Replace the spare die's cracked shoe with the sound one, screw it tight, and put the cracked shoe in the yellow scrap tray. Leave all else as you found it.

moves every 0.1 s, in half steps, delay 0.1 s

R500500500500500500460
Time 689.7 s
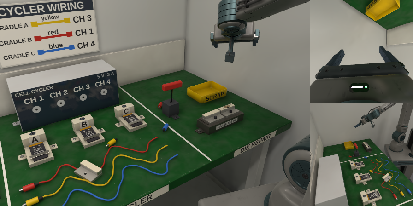C528 R566559464531553579405513529110e592497347

R494502500501508510460
R486506499502518526460
R474512500504534545474
R464516499507552563500
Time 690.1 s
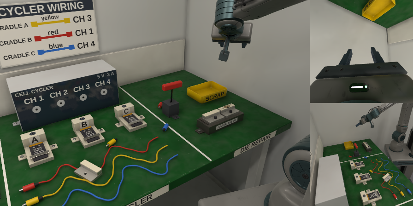C528 R563560463532558575410495542044e590497350

R454520500508566575500
R452522498508574579500
R452522498508580577500
R450522498508582573500
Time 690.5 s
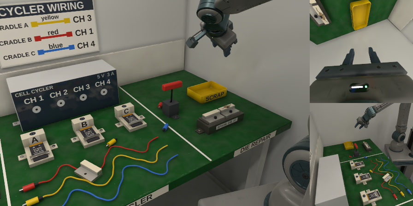C528 R553565463532572561461451578044e583497358

R450524496508586569500
R450522496507590567500
R450522496505592563500
R450522496503594558500
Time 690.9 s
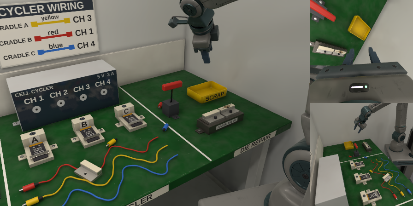C528 R543569463529583547533445577044e578498365

R450522498504596554500
R450520498502598552500
R450520496498600548500
R450520496496602544500
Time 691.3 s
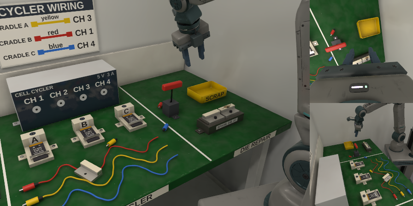C528 R531574462521594527595474518044e570501376

R448520498495604540500
R450518500491604535500
R452518500487602531500
R452518500488598525500
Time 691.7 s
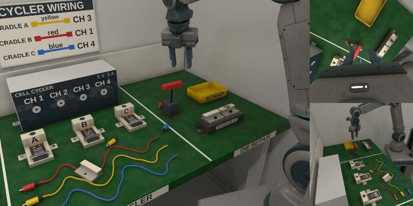C528 R520579462509599509583498444044e563504384

R460512499488580519500
R472508500491556513500
R486504501493534507500
hold
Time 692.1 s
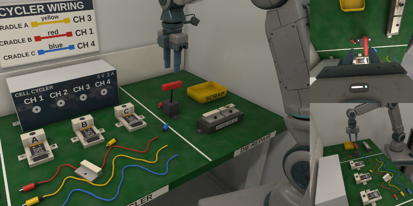C528 R514581462500600500550500413044e560507388

hold
hold
hold
R500504498
R501526492500496502500
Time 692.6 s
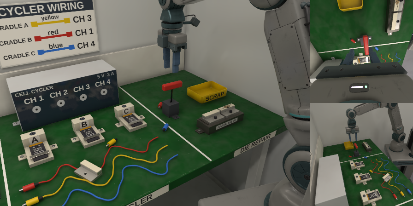C528 R514581462500600500549500413044e560507388

R501548484500494504500
R501558482498492504500
R501560482498492504500
R499566488
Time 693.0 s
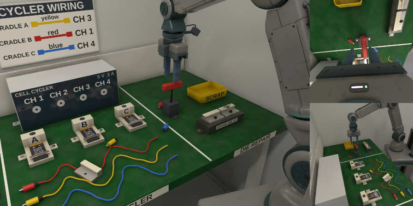C528 R514591458498600499553500415044e560506388

R498570496
R498564500
R500550500
R500528500
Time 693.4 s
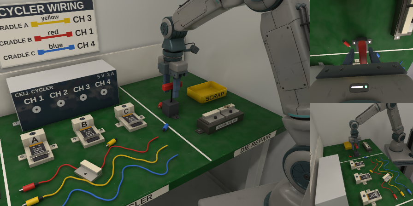C528 R513604457497600498554500416044e558508390

R500514500500500500460
R500506500500500500460
R500500500500500500468
hold
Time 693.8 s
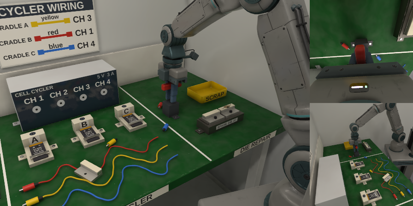C528 R513608457497600498554500416017e557509392

R500500500
hold
hold
R502474500
R502448500
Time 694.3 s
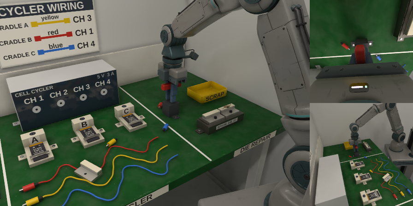C528 R513608457497600498554500416017e557509392

R502428500
R506424498500502500500
R523434494500512500500
R543452488500524500500
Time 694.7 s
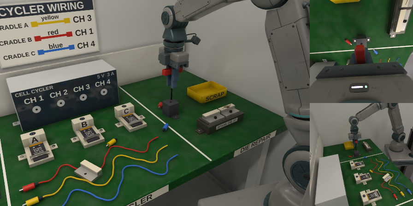C528 R516591457497600499551500414017e562505386

R572462480500542498500
R597466470498558498500
R611472465498566498500
R617480466498570498500
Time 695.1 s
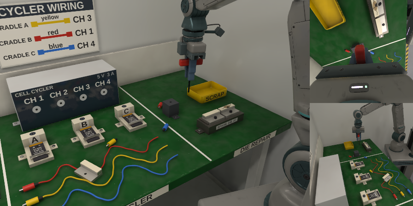C528 R535584451498600500513500401017e572500375

R617488466498572498500
R615496465500570498500
R597506470500558498500
R574516476498544498500
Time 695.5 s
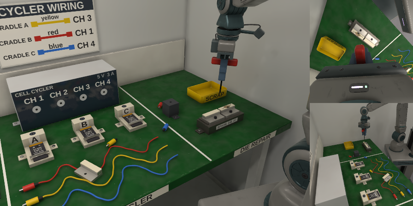C528 R559583443498600501464500407017e584497362

R543526487498526498500
R516528497500510498500
R502518500
hold
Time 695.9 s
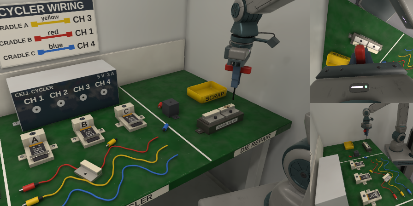C528 R564588442500600500453500412017e585497362

hold
R500500500
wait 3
R500526502500498500500
R500550504
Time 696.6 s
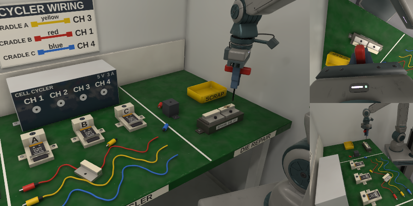C528 R564590442500600500453500412017e584497363

R500546504500498500500
R500526502
R500514500
hold
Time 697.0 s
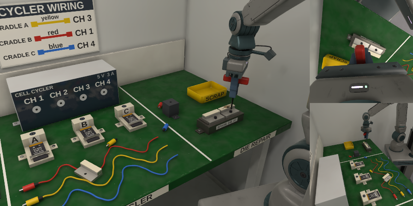C528 R564597442500600500454500411017e582498366

R500502500
hold
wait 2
R500502500
R500504500
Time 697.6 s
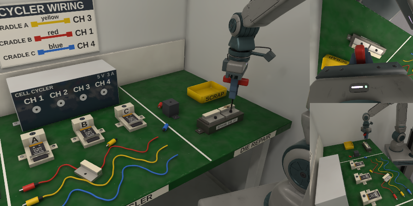C528 R564598442500600500454500411017e582498366

R500508500
R500508498
R500506500
hold
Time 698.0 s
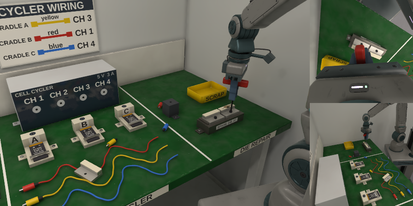C528 R564599442500600500454500411017e582498367

hold
R500502500500454498500
R498502500500408498500
R498502500500392500500
R500502498500390500500
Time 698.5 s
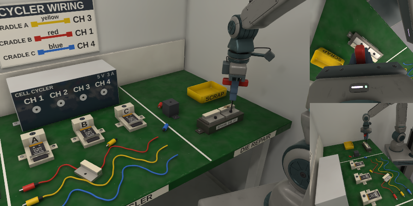C528 R564599442500600500496500400017e582498367

R500502498500390500500
R500502498500390500500
R500502498500392500500
R500502498500392500500
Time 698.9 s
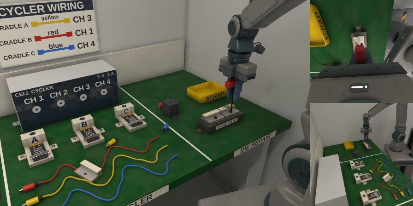C528 R564599442500600500563500422017e582498366

R500502498500390498500
R500502498500390498500
R502502498500390500500
R502502498500390500500
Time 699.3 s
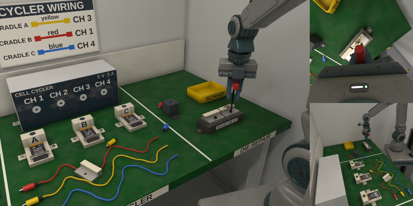C528 R564599441500600500600500503017e582498366

R502502498500392498500
R502502498500392498500
R504502498500390500500
R504502498500390500500
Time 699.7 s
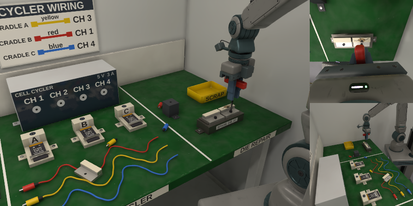C528 R564599441500600500566500575017e582497366

R502502500500390498500
R502500500500390496500
R502500500500390498500
R504500500500392500500
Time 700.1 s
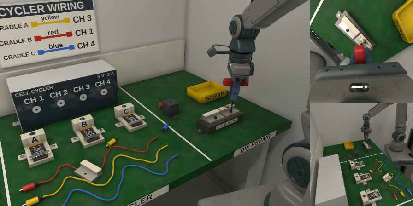C528 R565599441500600500500500600017e582498366

R502500500500392498500
R502500502500392498500
R502500502500392498500
R502500502500400498500
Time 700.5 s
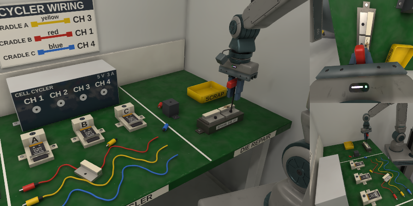C528 R565599442499600500421500561017e582498367

R502496500502442498500
R502492500500488500500
R502490500500512500500
R500492500500524498500
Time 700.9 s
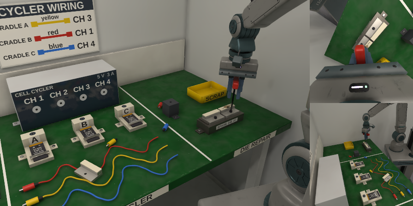C528 R565598442499600500405500532017e582498366

R498496500500558500500
R500498498500596500500
R502500498500612500500
R500500498500614500500
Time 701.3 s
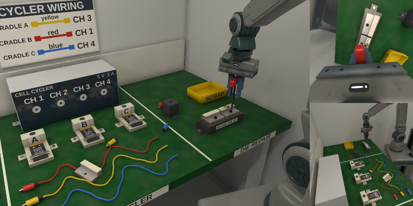C528 R565597442500600500434500575017e583497365

R500500500498614500500
R498500498498614502500
R498500498500614502500
R500500498500614500500
